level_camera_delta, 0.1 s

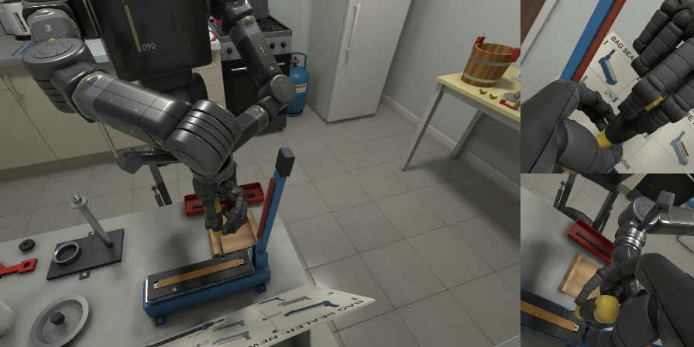R -98 393 330, 4 98 -17, -19 17 97, 48, tips 16 15 124, 24 78 125, 6 78 125, -10 41 66, -22 39 60. L -96 456 335, -29 20 -94, -95 1 30, 22, tips 15 -29 124, 24 -66 125, 7 -65 125, -10 -43 56, -22 -42 51. Base. Camera 659, -1 68 74, 100 1 0

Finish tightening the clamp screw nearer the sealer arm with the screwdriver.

R499513499500500499492t499504500i500495500m500495500r500500500l500500500 L500500500500500500485t502485495i499508498m499508497r500500500l500500500 B500500500
